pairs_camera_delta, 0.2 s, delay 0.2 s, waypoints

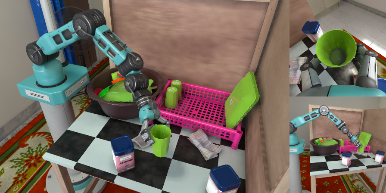R 53 148 782, 38 89 -27, -89 27 -37, 60, tips 0 -40 122, 19 35 123, 0 35 123, -19 32 123. Camera 775, -1 -81 -58

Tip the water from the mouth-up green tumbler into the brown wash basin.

position x=-43 y=-76 z=+19 rotation rx=+0.1 ry=-15.3 rz=-10.4 grip=-14 thumb thumb_x=+0 thumb_y=+18 thumb_z=-2 index index_x=+0 index_y=-9 index_z=-1 middle middle_x=+0 middle_y=-9 middle_z=-1 ring ring_x=+0 ring_y=-10 ring_z=-2
